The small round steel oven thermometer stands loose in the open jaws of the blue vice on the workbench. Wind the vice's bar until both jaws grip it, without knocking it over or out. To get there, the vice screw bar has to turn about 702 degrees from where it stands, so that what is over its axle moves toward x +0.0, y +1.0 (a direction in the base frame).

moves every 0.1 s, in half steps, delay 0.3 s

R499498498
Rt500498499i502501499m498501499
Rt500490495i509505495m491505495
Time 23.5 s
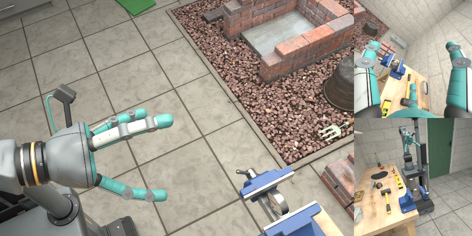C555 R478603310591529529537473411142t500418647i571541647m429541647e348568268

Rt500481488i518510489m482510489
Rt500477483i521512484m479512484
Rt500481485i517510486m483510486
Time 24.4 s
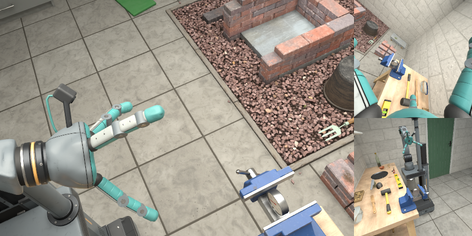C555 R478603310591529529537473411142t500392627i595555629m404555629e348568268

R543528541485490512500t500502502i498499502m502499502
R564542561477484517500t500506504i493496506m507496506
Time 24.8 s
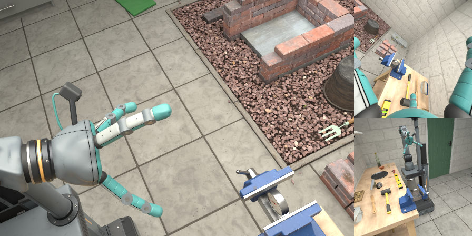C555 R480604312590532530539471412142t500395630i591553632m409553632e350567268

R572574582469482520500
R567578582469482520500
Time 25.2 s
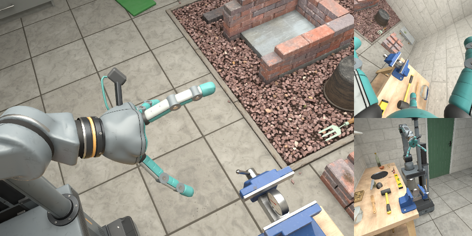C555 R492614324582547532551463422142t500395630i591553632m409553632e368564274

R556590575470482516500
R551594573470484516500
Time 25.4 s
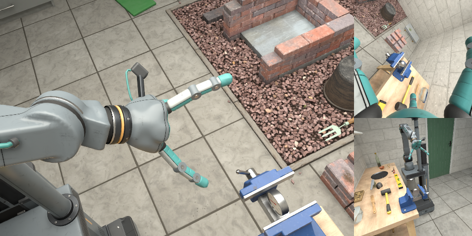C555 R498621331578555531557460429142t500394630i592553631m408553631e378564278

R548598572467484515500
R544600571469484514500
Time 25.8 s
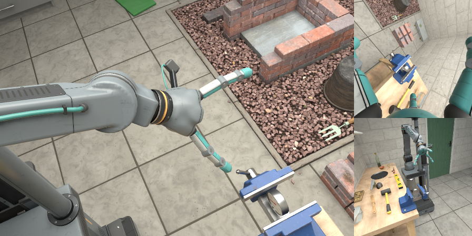C555 R508637344569567527568454443142t500394630i592553631m408553631e397568289

R530608563467486510500
R527612560467486510500
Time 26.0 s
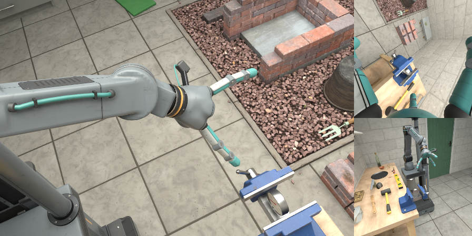C555 R511646350564573524573452451142t500394630i592554631m408553631e406572295

R523614560467486508500
R517614556467488508500
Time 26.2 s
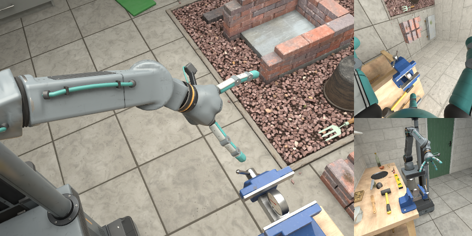C555 R514655356561577519576450458142t500394630i592554631m408553631e413576302

R513608551470488505500
R510596543474490504500
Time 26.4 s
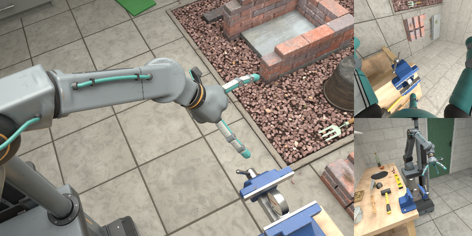C555 R517665361558580514579449467142t500394630i592554631m408553631e419582308

R505572530480492503500
R501548521485494501500
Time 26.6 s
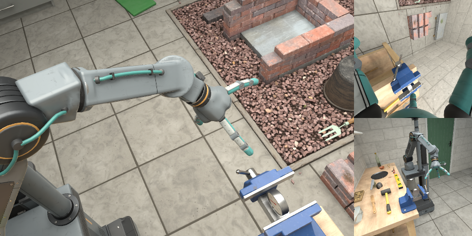C555 R518672364556582509581448473142t500394630i592554631m408553631e425589315

R499524509
hold
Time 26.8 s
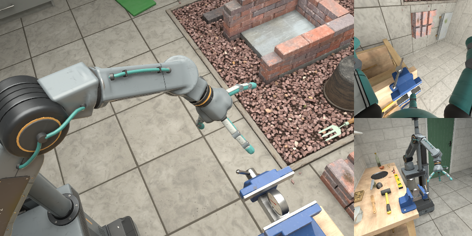C555 R519683369554584503583447481142t500394630i592553631m408553631e429595321

hold
hold
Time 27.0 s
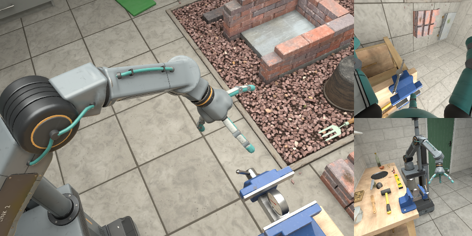C555 R519687371554584500583447485142t500394630i592554631m408553631e431599324

hold
hold
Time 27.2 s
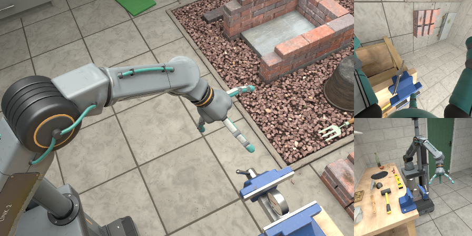C555 R519688371554584500583447485142t500394630i592554631m408553631e431600325

R499496496
R498496494
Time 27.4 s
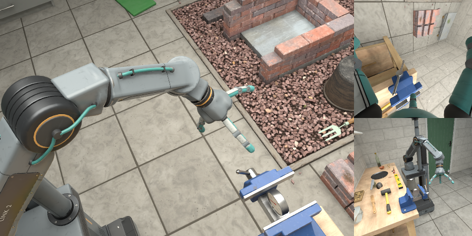C555 R519688371554584500583446485142t500394630i592554631m408553631e431600325

hold
hold
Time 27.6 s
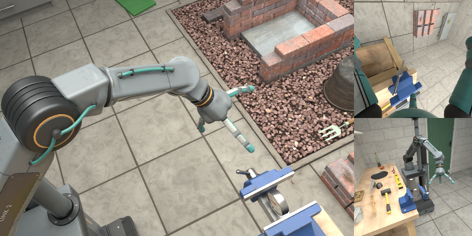C555 R519688371554584500583447485142t500394630i592554631m408553631e431600325

hold
R510508498500502500500
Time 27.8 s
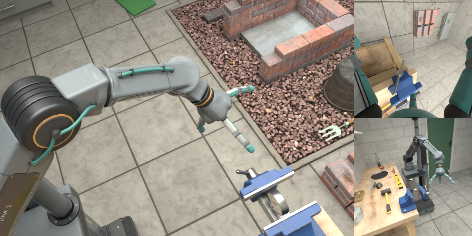C555 R519688371554584500583447485142t500394630i592554631m408553631e431600325

R523520498497502499500
R540540498495504498500
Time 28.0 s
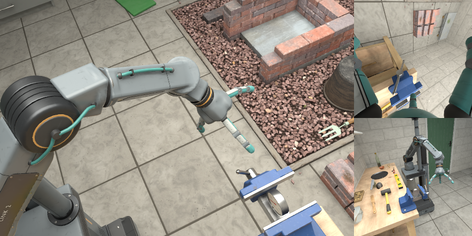C555 R519688371554584500583447485142t500394630i592554631m408553631e431600325

R553558499492506497500
R564576499490506495500
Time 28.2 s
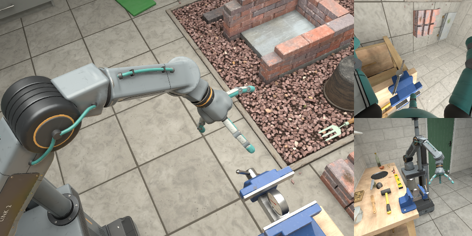C555 R520688371554584500583446485142t500394630i592554631m408553631e431600325

R570592497489506493500
R564606495489506493500
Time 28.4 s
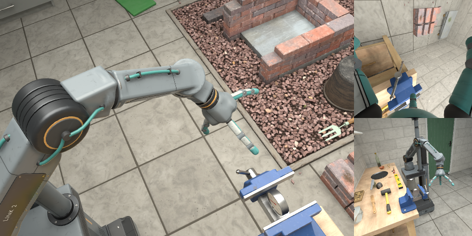C555 R523692371554584497583446485142t500394630i592554631m408553631e433604326

R553616493492506495500
R527622492494504496500
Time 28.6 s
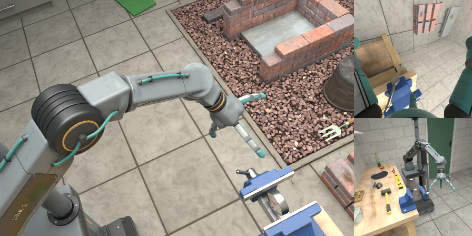C555 R529699371555583494582445485142t500394630i592553631m408553631e438611329

R504622488
R476604481
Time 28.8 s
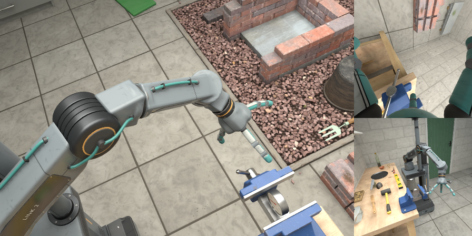C555 R534708370556582490581443485142t500394630i592553631m408553631e442620331

R458584473499500498500
R431560460
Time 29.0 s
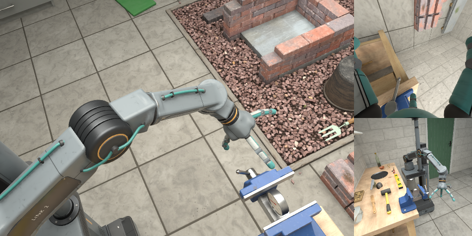C555 R537718370557581487580442485142t500394630i592553631m408553631e446630333

R411542446
R394512435m498497500
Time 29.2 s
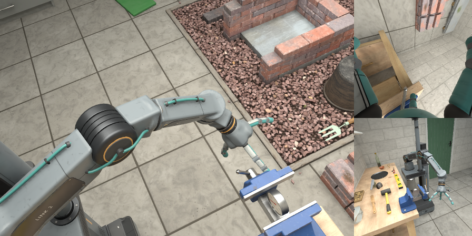C555 R535727368557581487580442486142t500394630i592553631m408553631e447634334

R394470435m495495499
R412422448m491495496
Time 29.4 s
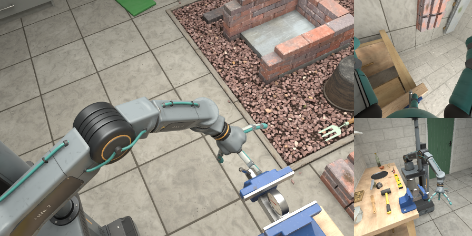C555 R530732366558580487580441487142t500394630i592553631m411558632e446633335

R435388465m488497493
R475366486m486500490
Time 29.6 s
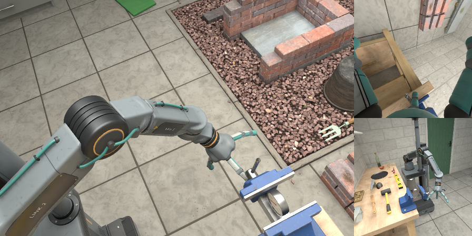C555 R521733361558580487580441488142t500394630i592553631m415556635e444628335

R512362504m484504488
R556380524m484508485
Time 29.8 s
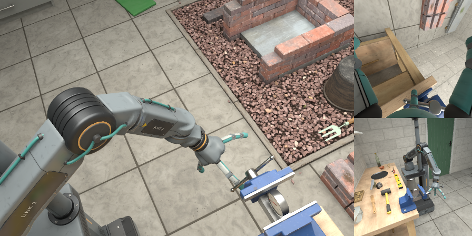C555 R514727358558581487580441488142t500394630i592553631m417550638e440618333

R589408537m483511484
R612454548m486516483
